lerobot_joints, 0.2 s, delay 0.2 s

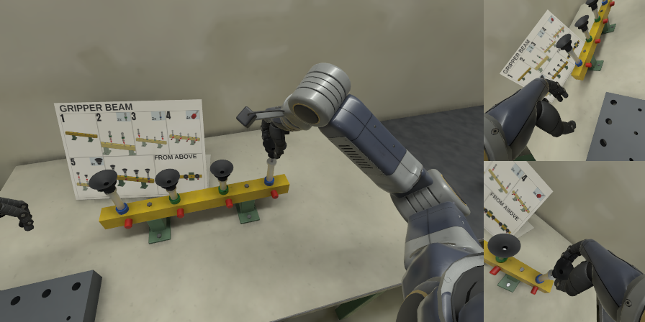R joints 42 71 -56 111 45 -103 42, 506 -186 247, 5 -4 -100, 100 1 5, 31, tips 14 20 124, 24 66 125, 6 66 126, -10 43 56, -22 42 51. L joints 87 70 -65 97 94 -86 -34, 422 381 192, 0 0 -100, -77 64 0, 52, tips 15 -13 124, 24 -81 125, 6 -80 125, -10 -40 66, -21 -39 60. Torso joints 573. Base. Head -13 45. Camera 113 -18 616, 69 -16 -71, -23 -97 0
{"right_j1.pos": 41.7, "right_j2.pos": 70.7, "right_j3.pos": -56.1, "right_j4.pos": 110.7, "right_j5.pos": 44.8, "right_j6.pos": -103.2, "right_j7.pos": 42.4, "right_grip.pos": 33, "right_thumb_x.pos": 14.1, "right_thumb_y.pos": 20.0, "right_thumb_z.pos": 124.3, "right_index_x.pos": 24.3, "right_index_y.pos": 66.2, "right_index_z.pos": 125.2, "right_middle_x.pos": 6.4, "right_middle_y.pos": 66.2, "right_middle_z.pos": 125.9, "right_ring_x.pos": -10.0, "right_ring_y.pos": 43.4, "right_ring_z.pos": 55.7, "right_little_x.pos": -21.7, "right_little_y.pos": 41.7, "right_little_z.pos": 51.0, "left_j1.pos": 87.0, "left_j2.pos": 70.2, "left_j3.pos": -64.9, "left_j4.pos": 97.0, "left_j5.pos": 93.7, "left_j6.pos": -85.9, "left_j7.pos": -34.4, "left_grip.pos": 54, "left_thumb_x.pos": 15.0, "left_thumb_y.pos": -13.2, "left_thumb_z.pos": 124.2, "left_index_x.pos": 24.2, "left_index_y.pos": -80.6, "left_index_z.pos": 125.3, "left_middle_x.pos": 5.9, "left_middle_y.pos": -80.3, "left_middle_z.pos": 125.3, "left_ring_x.pos": -9.5, "left_ring_y.pos": -40.3, "left_ring_z.pos": 66.3, "left_little_x.pos": -21.5, "left_little_y.pos": -38.9, "left_little_z.pos": 59.7, "t1.pos": 572.6, "forward.pos": 0.0, "left.pos": 0.0, "turn_left.pos": 0.0, "pan.pos": -13.0, "tilt.pos": 44.9}

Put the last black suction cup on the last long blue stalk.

{"right_j1.pos": 41.3, "right_j2.pos": 70.6, "right_j3.pos": -57.1, "right_j4.pos": 110.7, "right_j5.pos": 44.0, "right_j6.pos": -103.3, "right_j7.pos": 42.5, "right_grip.pos": 19, "right_thumb_x.pos": 14.3, "right_thumb_y.pos": 33.2, "right_thumb_z.pos": 122.1, "right_index_x.pos": 23.4, "right_index_y.pos": 60.8, "right_index_z.pos": 123.9, "right_middle_x.pos": 6.1, "right_middle_y.pos": 56.6, "right_middle_z.pos": 122.6, "right_ring_x.pos": -10.4, "right_ring_y.pos": 43.0, "right_ring_z.pos": 55.5, "right_little_x.pos": -21.0, "right_little_y.pos": 40.9, "right_little_z.pos": 51.9, "left_j1.pos": 87.0, "left_j2.pos": 70.2, "left_j3.pos": -64.9, "left_j4.pos": 97.0, "left_j5.pos": 93.7, "left_j6.pos": -85.9, "left_j7.pos": -34.4, "left_grip.pos": 54, "left_thumb_x.pos": 15.0, "left_thumb_y.pos": -13.6, "left_thumb_z.pos": 124.2, "left_index_x.pos": 24.1, "left_index_y.pos": -81.3, "left_index_z.pos": 125.2, "left_middle_x.pos": 5.8, "left_middle_y.pos": -80.4, "left_middle_z.pos": 125.3, "left_ring_x.pos": -9.5, "left_ring_y.pos": -40.3, "left_ring_z.pos": 66.4, "left_little_x.pos": -21.3, "left_little_y.pos": -39.0, "left_little_z.pos": 59.8, "t1.pos": 572.6, "forward.pos": 0.0, "left.pos": 0.2, "turn_left.pos": 0.0, "pan.pos": -12.9, "tilt.pos": 44.9}
